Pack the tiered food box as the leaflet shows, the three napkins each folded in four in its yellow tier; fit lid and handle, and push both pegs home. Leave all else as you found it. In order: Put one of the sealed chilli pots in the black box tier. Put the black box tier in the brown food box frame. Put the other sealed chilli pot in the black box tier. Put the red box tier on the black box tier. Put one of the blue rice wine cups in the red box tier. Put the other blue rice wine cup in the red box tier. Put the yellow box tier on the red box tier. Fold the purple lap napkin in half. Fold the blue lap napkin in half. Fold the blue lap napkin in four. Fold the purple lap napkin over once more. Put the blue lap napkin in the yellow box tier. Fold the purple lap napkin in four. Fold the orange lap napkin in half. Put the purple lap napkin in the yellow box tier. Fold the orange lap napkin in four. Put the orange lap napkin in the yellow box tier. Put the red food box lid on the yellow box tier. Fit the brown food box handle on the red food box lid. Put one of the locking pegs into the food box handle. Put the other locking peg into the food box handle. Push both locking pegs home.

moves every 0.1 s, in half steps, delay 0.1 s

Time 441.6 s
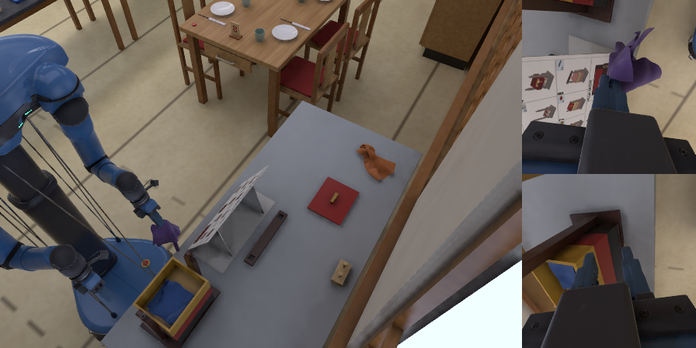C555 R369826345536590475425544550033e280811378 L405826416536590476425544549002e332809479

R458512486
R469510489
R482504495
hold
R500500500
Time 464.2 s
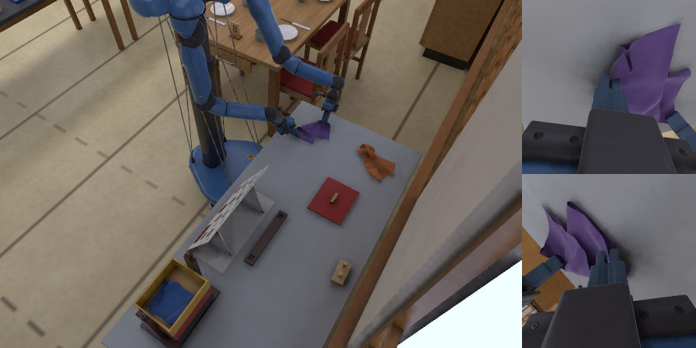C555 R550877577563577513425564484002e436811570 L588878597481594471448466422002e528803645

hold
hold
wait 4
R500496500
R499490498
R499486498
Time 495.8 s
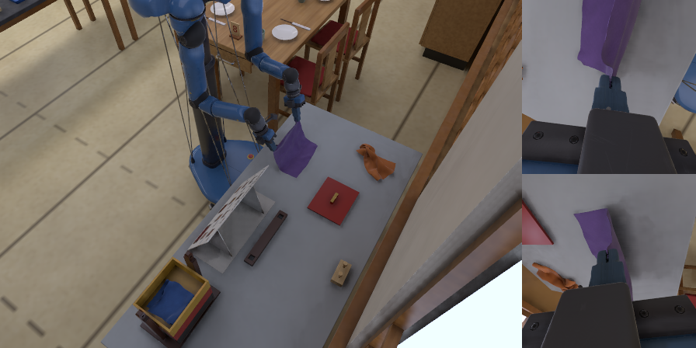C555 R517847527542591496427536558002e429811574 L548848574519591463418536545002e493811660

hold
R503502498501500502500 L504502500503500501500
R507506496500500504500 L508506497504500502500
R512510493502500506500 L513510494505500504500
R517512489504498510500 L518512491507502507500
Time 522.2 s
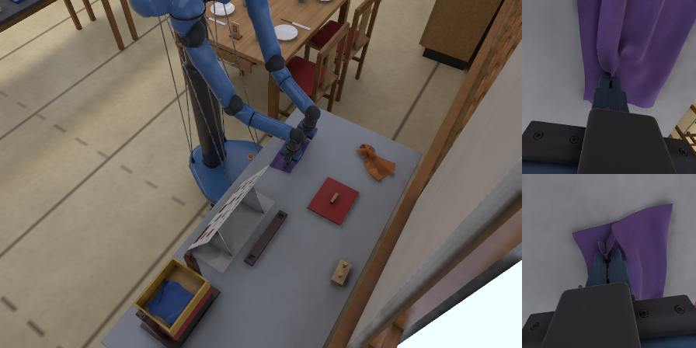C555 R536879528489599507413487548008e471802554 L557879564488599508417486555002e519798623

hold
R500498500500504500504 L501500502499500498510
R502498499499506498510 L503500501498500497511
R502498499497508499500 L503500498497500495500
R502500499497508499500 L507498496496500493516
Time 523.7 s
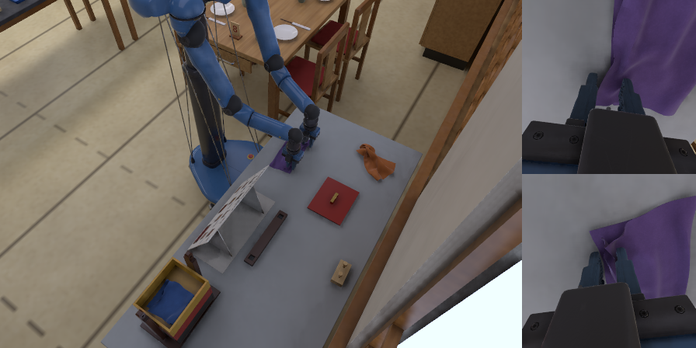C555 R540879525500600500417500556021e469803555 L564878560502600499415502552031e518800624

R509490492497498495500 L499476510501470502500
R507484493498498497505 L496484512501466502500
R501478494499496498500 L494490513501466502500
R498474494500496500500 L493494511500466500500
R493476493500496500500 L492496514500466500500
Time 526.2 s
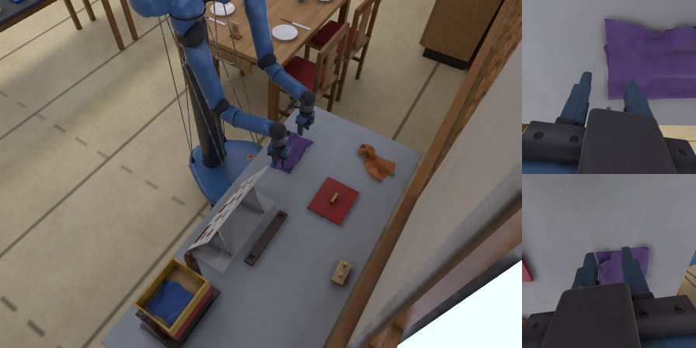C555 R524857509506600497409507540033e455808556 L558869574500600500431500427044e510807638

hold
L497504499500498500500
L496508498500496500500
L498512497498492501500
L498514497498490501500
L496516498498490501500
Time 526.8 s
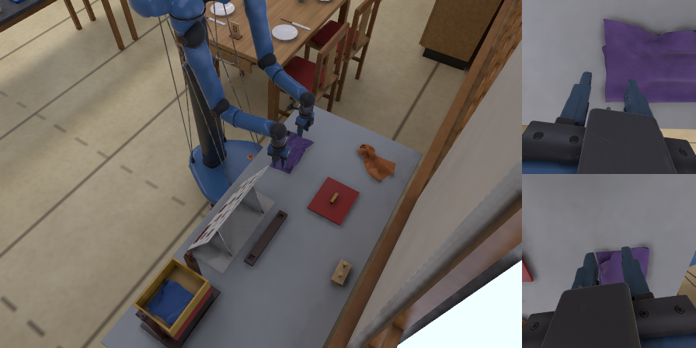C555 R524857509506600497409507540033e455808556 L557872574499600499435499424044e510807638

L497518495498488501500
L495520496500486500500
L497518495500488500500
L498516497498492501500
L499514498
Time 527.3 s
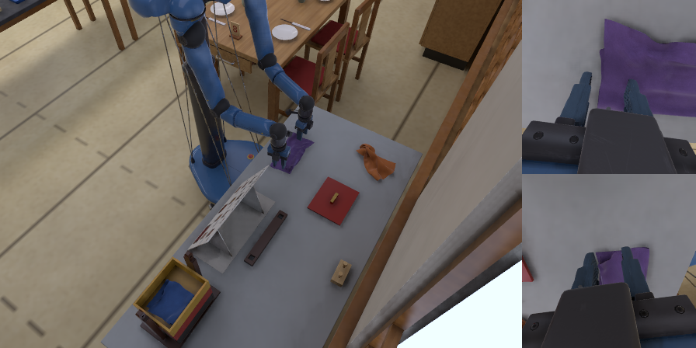C555 R524857509506600497409507540033e455808556 L556877572499600499443498418044e510806637

L498514501500498500500
L500512500
L500510500
L500508500
L499506498
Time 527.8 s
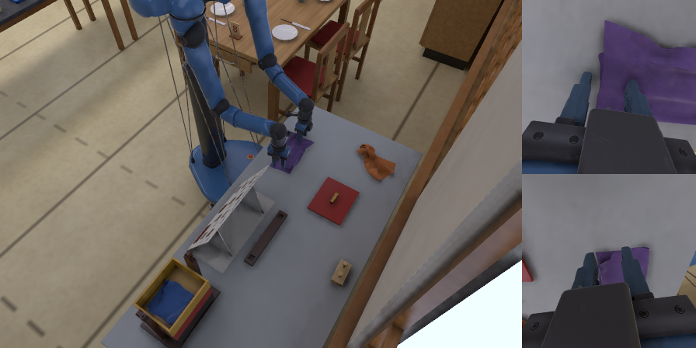C555 R524857509506600497409507540033e455808556 L556881572498600498445498417044e510806637

L499506498
hold
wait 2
L500500500
L500504500
L500506500
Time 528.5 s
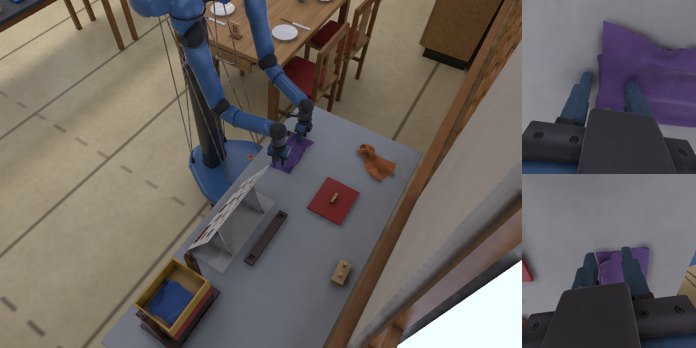C555 R524857509506600497409507540033e455808556 L556882572498600498444498417044e511806636

L501506502
L499508503
hold
hold
L498506501
L498506501500500500496
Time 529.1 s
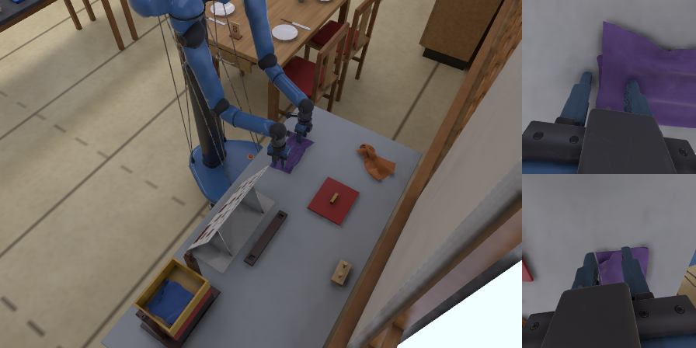C555 R524857510506600497409507540033e455808556 L556882572499600498444497417044e511806636

L497506499
L496506498500500500491
L495506496
L494506494500500500486
L495504496
L495506496501500502494
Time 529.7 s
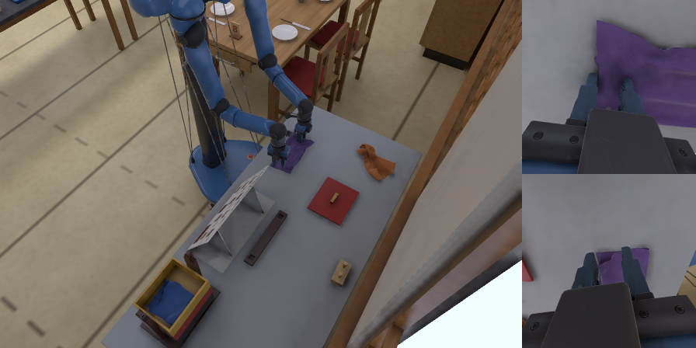C555 R524857509506600497409507540033e455808556 L555882571499600497444497417030e510806636

L495506496
L496506498502500499496
L496506498
L496506498500500500495
L495506496
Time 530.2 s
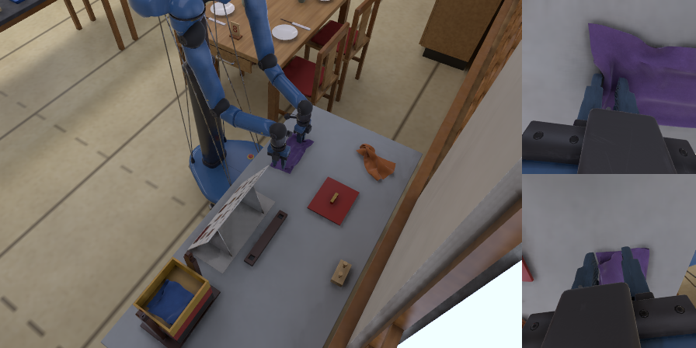C555 R524857510506600497409507540033e455808556 L555882570499600498444498417019e511806635

L496508498501500502495
L496508498
L494508499502500499497
L493506497
L495506496
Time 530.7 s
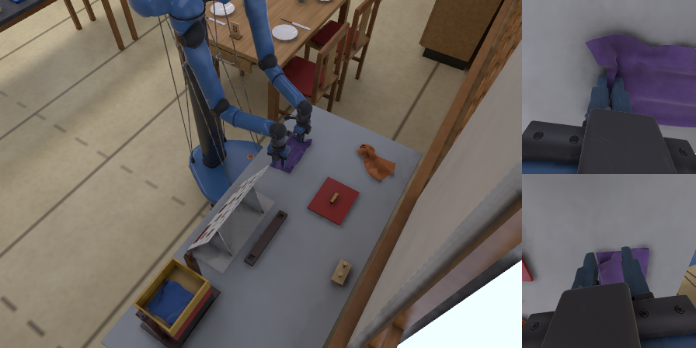C555 R524857510506600497409507540033e455807556 L554882569499600498444498417008e511805634

L495506496
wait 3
L498508501
hold
hold
L500500500502500499500
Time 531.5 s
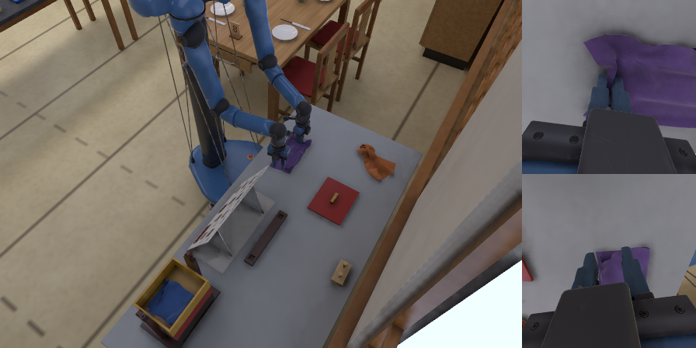C555 R524857510506600497409507540033e455807556 L553882568499600498444498417007e511805634

L497498499
L496492498505498497500
L497486499507498496500
L499482498507500496500
L497482499506500498500
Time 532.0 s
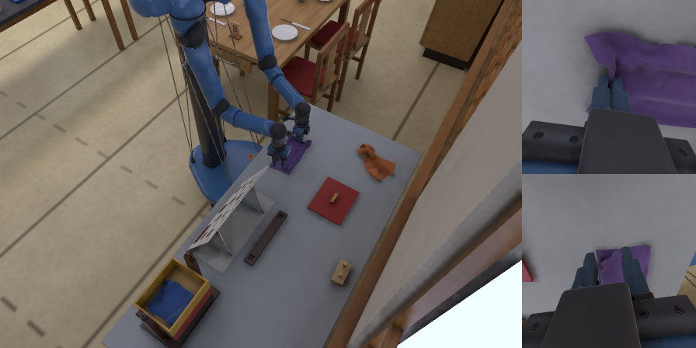C555 R524857509506600497409507540033e455808556 L553880567501600501445502417005e510805633

L497484499506500498500
L499490498
L501494497502500499500
L500498500
hold
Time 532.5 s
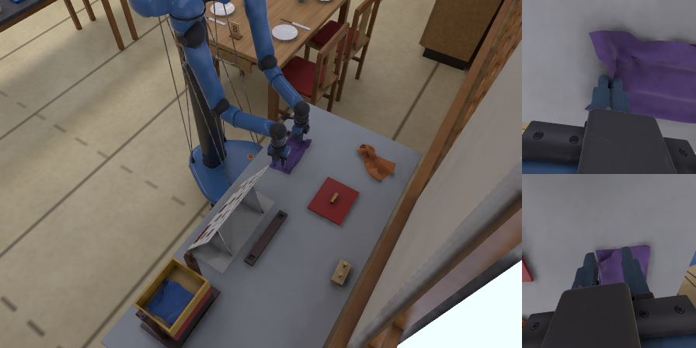C555 R524857509506600497409507540033e455808556 L553877567503600506445506417005e510804632

hold
R491494501499500498500 L500494500502500499500
R482488502496500498500 L500486500505498497500
R474482500494500494500 L499478498507498496500
R469478500495500492500 L498472497507500493500
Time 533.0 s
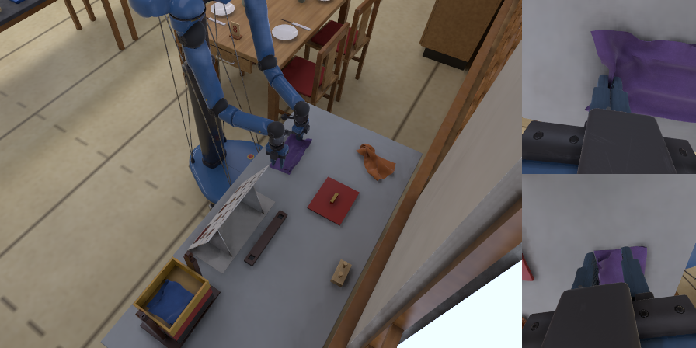C555 R521854510508599494409510540033e451809558 L553874567505599509446510417005e510804631

R463476502495500492500 L498468497509500492500
R461474501494500490500 L499466498512498493500
R461472501494500490500 L498466497512498493500
R461472501494500490500 L500466496514498491500
R459474502494500490500 L498468494514500491500
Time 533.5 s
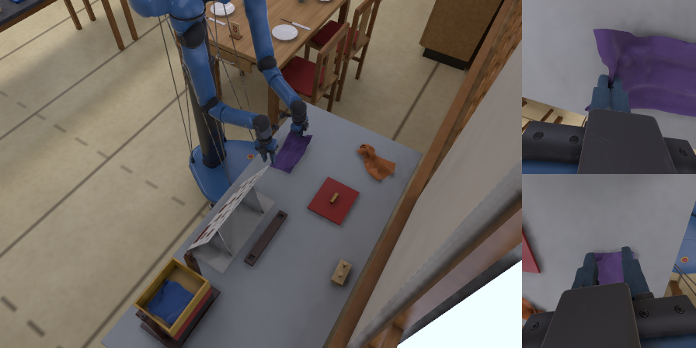C555 R511848510517598489410520539033e442811564 L552866566512598518448521417005e509803628

R459474502494500490500 L496468490514500491500
R461472501492500491500 L494470490516498492500
R461472501492500491500 L494474490516498492500
R463474502495500492500 L496476490514498491500
R467478500495502492500 L496478490512498493500
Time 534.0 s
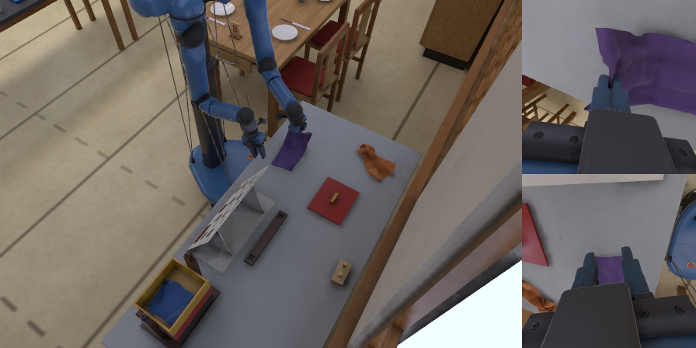C555 R500840511527595482413531537033e431811573 L551858564520593531451537421005e509800620

R472482501496500493500 L496482493510500494500
R481486503497500495500 L497486495507500496500
R491492501 L499492498
R497498499
hold
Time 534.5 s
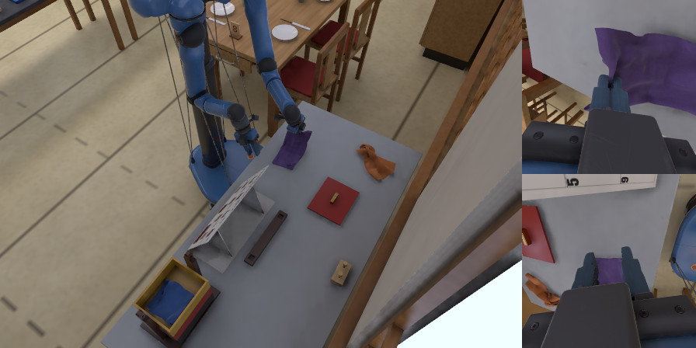C555 R495836511531593479414537536033e427811578 L550854562523590537453544423005e509797615

hold
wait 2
R501500502
R502500506 L502500503 B500498500
R504500510 L504500510 B501496500
R505500511 L505500511 B501494500
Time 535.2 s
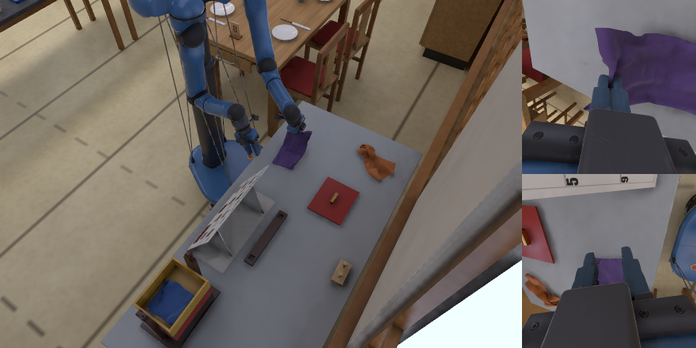C555 R495836511531593479414537536033e426811578 L550854562523590537453544423005e509797615

R506500513 L506500513 B501492500
R508500516 L508500516 B501490500
R507500519 L508500521 B502489500
R509500522 L510500524 B502488500
R512498526 L512500526 B502486500
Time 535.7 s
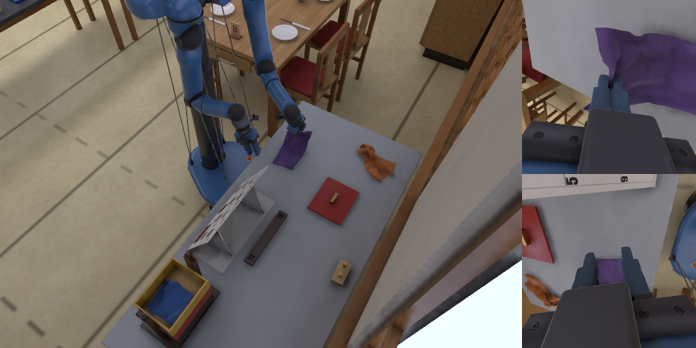C555 R495837511531593479414537536033e421810574 L550854562523590537453544423005e507800615

R513498528 L513500528 B502485500
R513500528 L513498528 B502485500
R513500528 L511498529502500499500 B502485500
R512500530 L512500530 B502485501
R512500530 L512500530 B502485501
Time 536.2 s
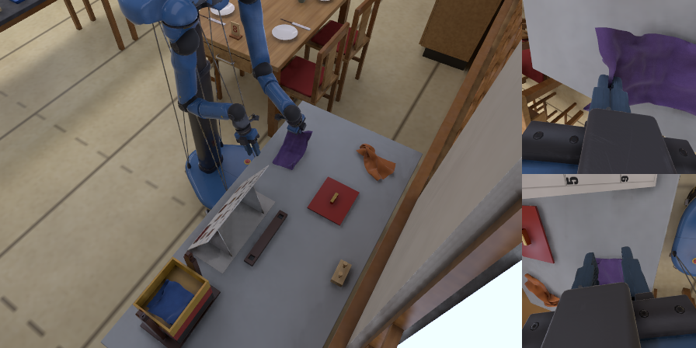C555 R495836511531593479414537536033e415810566 L550854562523590537453544423005e503803613

R513500528 L513500528 B502485500
R511500526 L511500526 B502486500
R510500524 L510500524 B502487500
R509498522 L511498521 B502488500
R507498519 L510500520 B501490500
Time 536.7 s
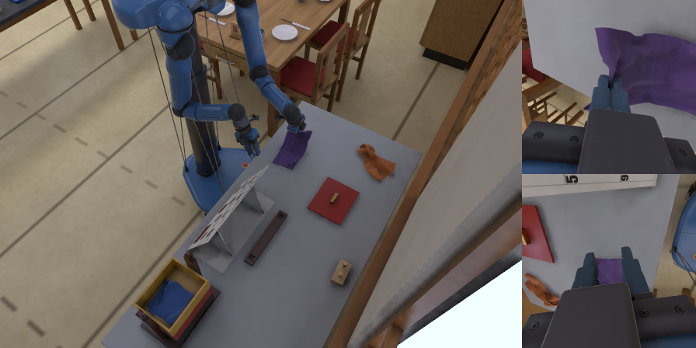C555 R495837511531593479414537536033e410810557 L550854563523590537453544423005e499805611

R508500516 L508500516 B501492500
R507500515 L504500514 B501494500
R504498510 L504500510 B501495500
R503500505 L503500505
R501500502
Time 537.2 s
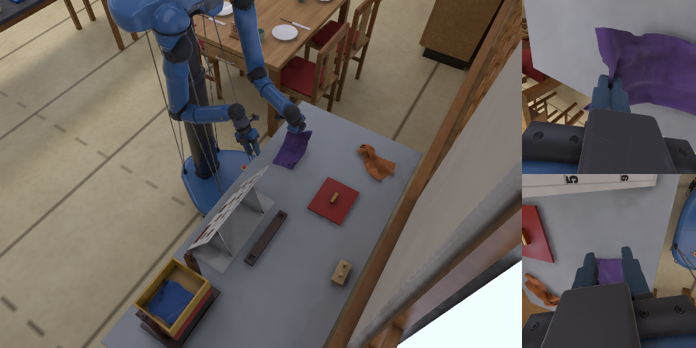C555 R495836511531593479414537536033e408810554 L551854563523590537453544423005e497805610

hold
hold
hold
hold
hold
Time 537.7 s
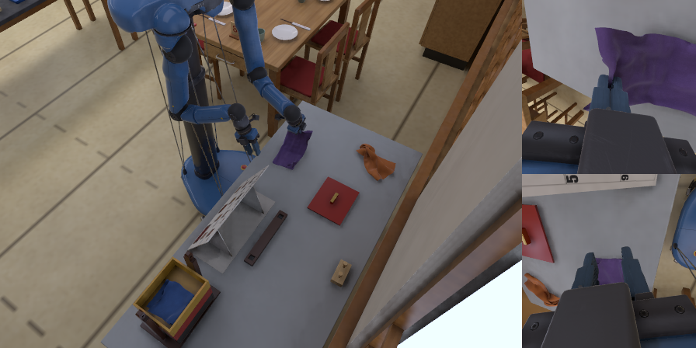C555 R495836512531593479414537536033e408810554 L551854563523590537453544423005e497805610

R498500497 L497502495
R495498496 L494506490502500499500
R492498495 L490508485502498499500
R491498494 L487510480502498499500
R490498492 L487512475503498498500
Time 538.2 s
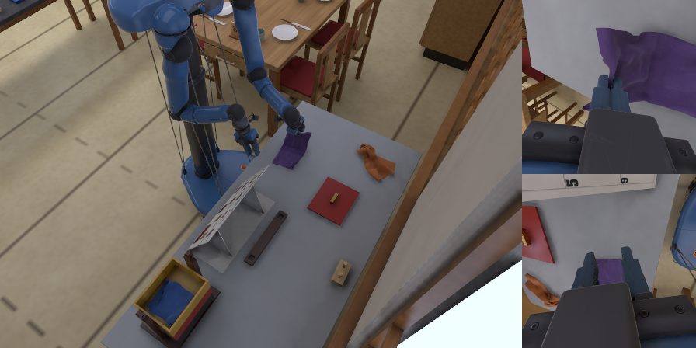C555 R494836511531593479414537536033e408810554 L549855561524589538454545423005e498805608

R489498490499500498500 L486512474
R489498490 L486512474502498499500
R489498490 L484514475503498498500
R490498492 L484516475
R490498492 L486514474502498499500
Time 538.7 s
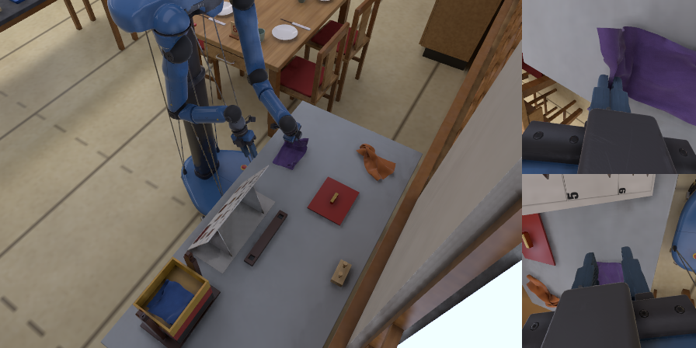C555 R491836508532592479415538536033e407809556 L545859554524588542456548424005e498802602

R489498490 L487514475500498500500
R489498490499500498500 L486516474498498501500
R487498491 L485516476
R487498491 L486516478497498502500
R489498490 L486516478497498502500
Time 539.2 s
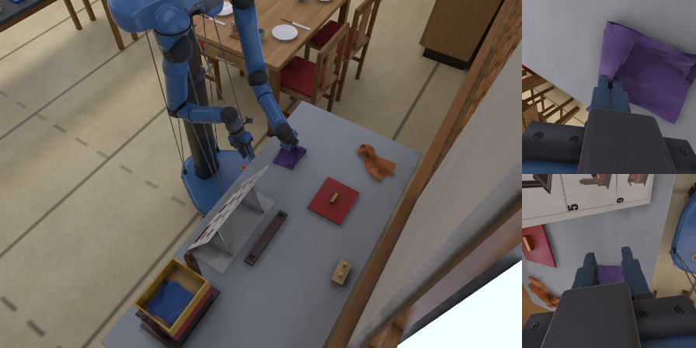C555 R488835505532592479415538536033e406809559 L541864546524587542458549423005e498798594

R489498490 L488516477497498502500
R490498492 L488518477497498502500
R489498490 L488518477495498503500
R489498490499500498500 L488516477495496503500
R489498490 L488516477
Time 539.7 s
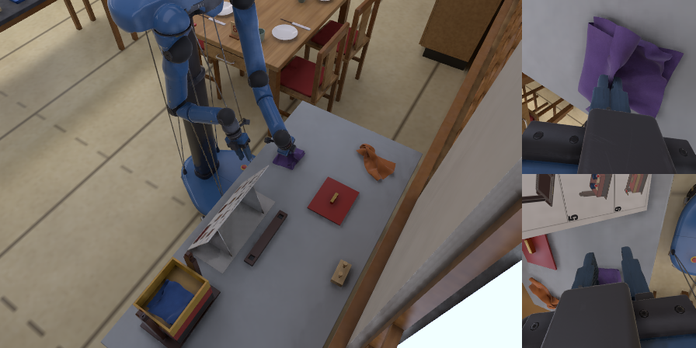C555 R485835503532592479415538536033e406809560 L538869540521589540458545421005e499795589

R490498492 L487518480496498500500
R489498490 L487518480494498501500
R487498491 L489516483495500503500
R487496491 L493516485495500503500
R490496492 L494516490494500501500
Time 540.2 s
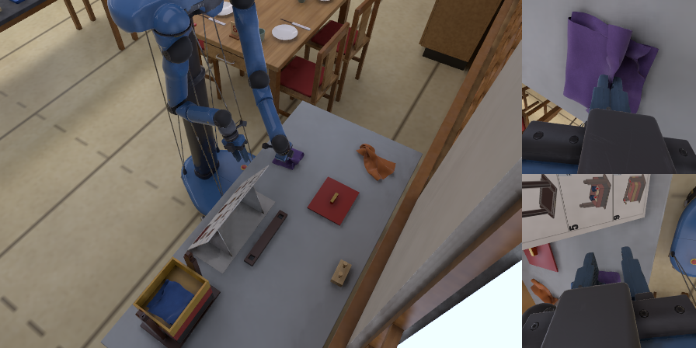C555 R482835500533592478415539536033e406808562 L534874535518591537459541419005e500791584

R490498492499500498500 L496514490494500501500
R490498492 L495514492495500503500
R490498492 L495512492
R493500493 L497508495498500501500
R494500494 L500506496498500501500
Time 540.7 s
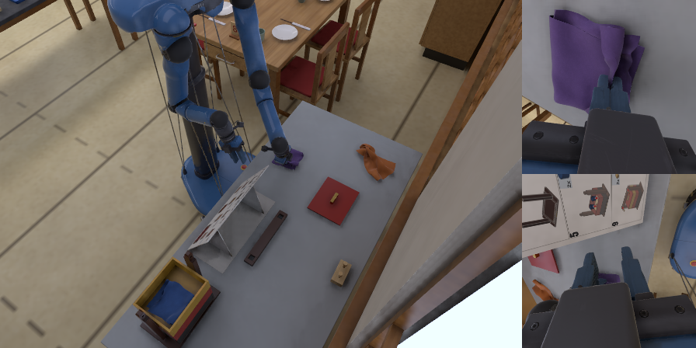C555 R479834498534591478415540535033e406808564 L533878532516593533458537417005e500789581

hold
hold
hold
L498500501
hold
hold
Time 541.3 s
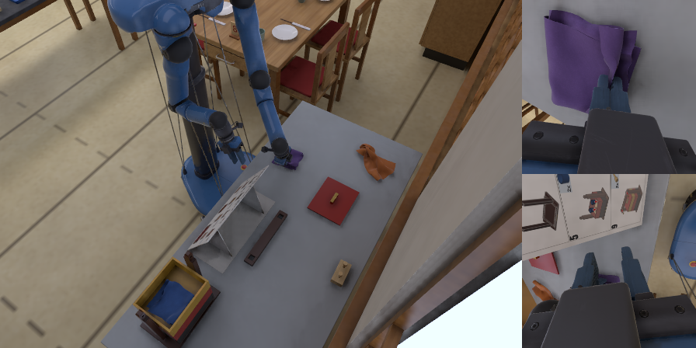C555 R479834497534591478415540535033e406808564 L533879532516593533458536417005e501788581

hold
L499500498496500500504
L498500497492500503510
L498500497489500505500
L499500494485500507516
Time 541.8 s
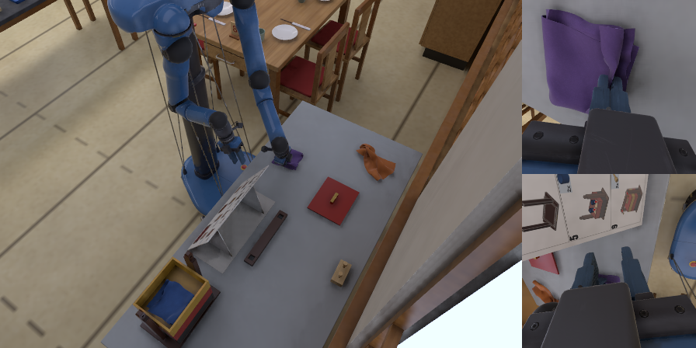C555 R479834497534591478415540535033e406808564 L532879531514595527457531415009e500792584

L495500492484500508500
L493500488482500509500
L492500484482500509500
L491500482484500508500
L492502479485500507500
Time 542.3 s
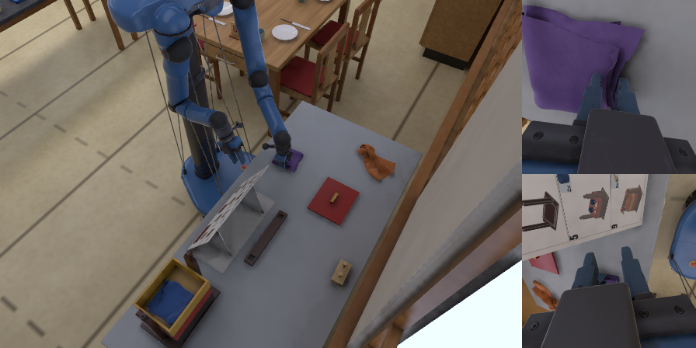C555 R479834497534591478415540535033e406808564 L530879527506599512456513411021e499797591

L489502479487500506500
L489500479487500506500
L489498479487500506503
L493488485492500505500
L495478492495500503505
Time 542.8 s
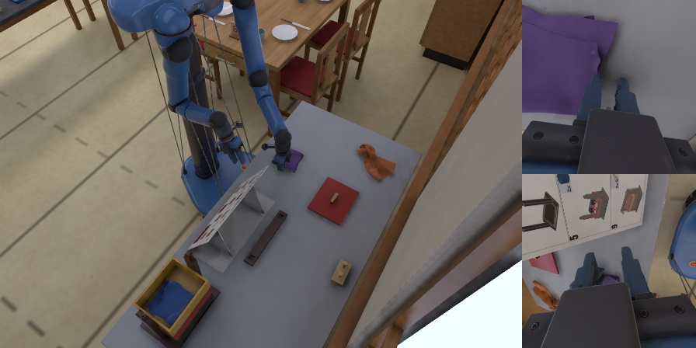C555 R479834497534591478415540535033e406808564 L528878522501600501455501411022e499798593

L497472495
L499470498
L506472510500502500500
L512474523500504500500
L519478533500504500500
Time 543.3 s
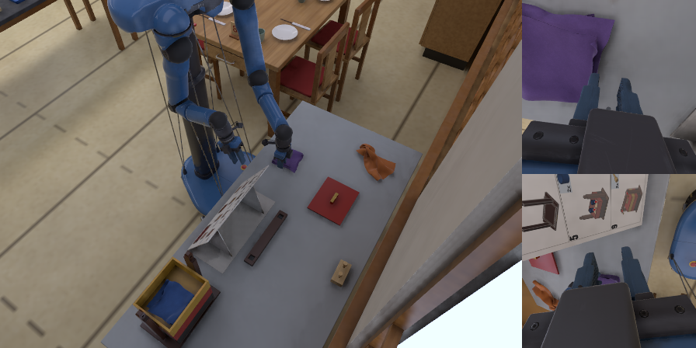C555 R479834497534591478415540535033e406808564 L528871523500600500454500411026e499799595

L520480539500506500503
L521480541500506500500
L523480540500506500500
L522482538500506500500
L522482538501506502504
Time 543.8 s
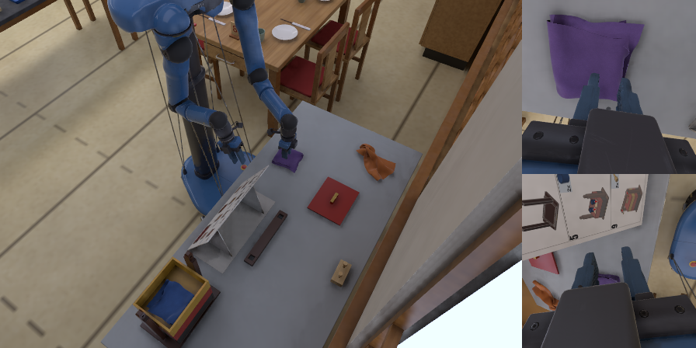C555 R479834497534591478415540535033e406808564 L534865533500600499449499414029e498803604

L518482536501506502500
L517484532502506499500
L514488526
L510490520500502500500
L505496511
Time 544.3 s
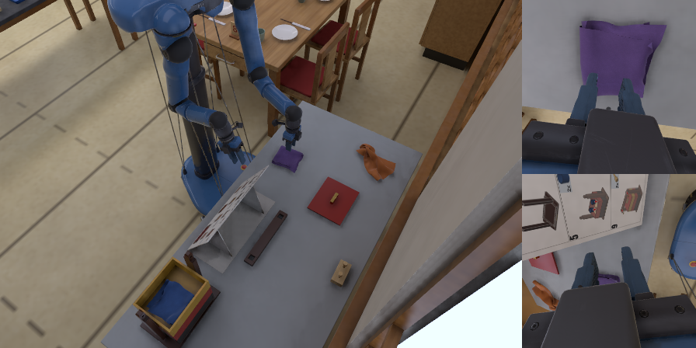C555 R479834497534591478415540535033e406808564 L539861542500600499445499416030e498806611

hold
hold
B500501500
B503507500
B507519500
L504500502 B512533499
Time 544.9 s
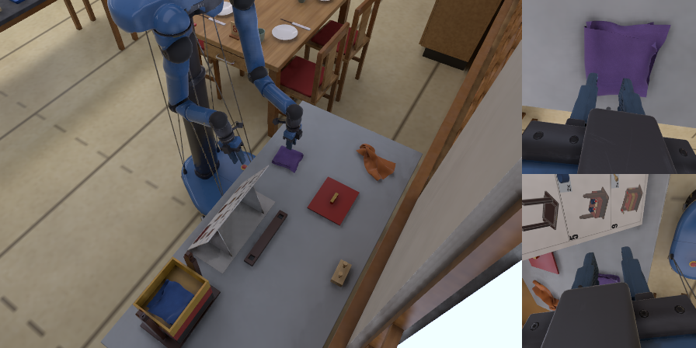C555 R480834498534591478416540535033e410808567 L541861543500600500445500416030e501806614

B517543499
B520550499
B520554499
B520554499
B519549499
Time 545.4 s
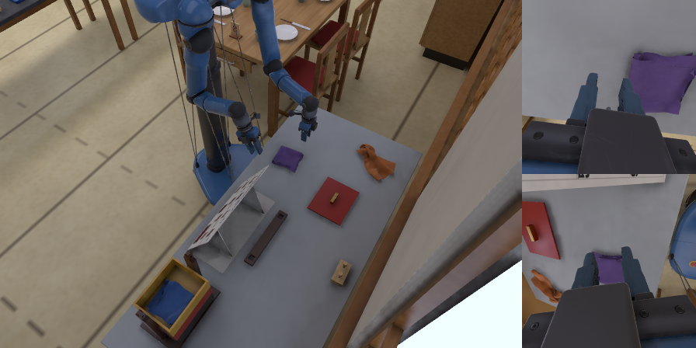C555 R503834516534591478415540536033e433808584 L564861560500600499445499417030e525806631

B516541499
B511530499
B507518499
hold
hold
